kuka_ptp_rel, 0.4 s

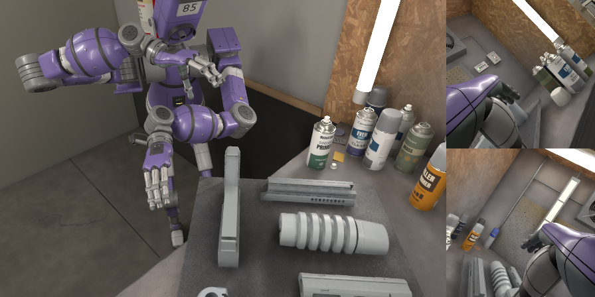R joints 143 46 -78 123 -109 48 -128, 473 29 334, 38 43 -82, 58 58 58, 96, tips 15 -12 123, 21 104 125, 4 106 125, -13 107 121. L joints 98 -1 -65 86 -2 -80 55, 651 -129 143, 59 3 -80, -79 19 -58, 96, tips 15 13 123, 21 -106 124, 4 -107 125, -13 -106 121. Torso joints 387. Camera 1178 -107 689, -76 20 -61, 26 97 -1

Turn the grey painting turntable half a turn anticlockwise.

END
